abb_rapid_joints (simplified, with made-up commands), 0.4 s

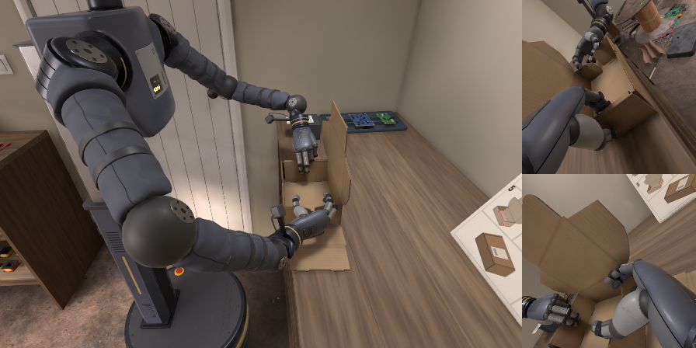R joints 51 48 -107 83 64 43 85, 507 -116 942, 6 100 -7, 100 -6 2, 62, tips 15 8 125, 24 85 126, 6 85 125, -10 41 66, -21 39 59. L joints 36 36 -51 87 85 -58 -66, 511 104 903, 14 -14 -98, -1 99 -14, 15, tips 15 -42 123, 24 -71 124, 6 -71 124, -10 -43 57, -22 -41 51. Torso joints 821. Base. Camera 398 -736 1439, -3 83 -55, 100 0 -5
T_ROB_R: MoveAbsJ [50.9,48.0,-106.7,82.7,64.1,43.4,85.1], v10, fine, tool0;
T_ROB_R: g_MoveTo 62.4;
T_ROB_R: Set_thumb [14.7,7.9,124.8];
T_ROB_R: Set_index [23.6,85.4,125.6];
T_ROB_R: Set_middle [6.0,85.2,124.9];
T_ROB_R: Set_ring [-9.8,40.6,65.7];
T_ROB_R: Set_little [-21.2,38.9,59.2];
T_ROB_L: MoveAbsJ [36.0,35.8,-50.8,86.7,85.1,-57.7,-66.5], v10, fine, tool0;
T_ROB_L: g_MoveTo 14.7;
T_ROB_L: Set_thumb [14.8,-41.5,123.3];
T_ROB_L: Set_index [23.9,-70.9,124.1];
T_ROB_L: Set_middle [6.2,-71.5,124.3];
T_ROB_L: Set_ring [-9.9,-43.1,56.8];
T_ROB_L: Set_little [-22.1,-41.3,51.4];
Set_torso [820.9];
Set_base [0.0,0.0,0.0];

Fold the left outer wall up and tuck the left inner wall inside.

T_ROB_R: MoveAbsJ [51.8,46.5,-108.5,78.3,60.9,45.6,89.6], v50, fine, tool0;
T_ROB_R: g_MoveTo 67.4;
T_ROB_R: Set_thumb [14.7,5.9,124.8];
T_ROB_R: Set_index [23.6,88.3,125.6];
T_ROB_R: Set_middle [1.1,88.7,125.9];
T_ROB_R: Set_ring [-9.8,40.6,65.9];
T_ROB_R: Set_little [-20.9,38.9,59.2];
T_ROB_L: MoveAbsJ [36.1,35.1,-50.9,85.8,85.5,-57.7,-66.8], v10, fine, tool0;
T_ROB_L: g_MoveTo 0.0;
T_ROB_L: Set_thumb [16.3,-66.1,111.8];
T_ROB_L: Set_index [23.0,-63.9,122.3];
T_ROB_L: Set_middle [5.9,-64.7,122.0];
T_ROB_L: Set_ring [-9.9,-42.9,56.0];
T_ROB_L: Set_little [-21.8,-41.3,51.4];
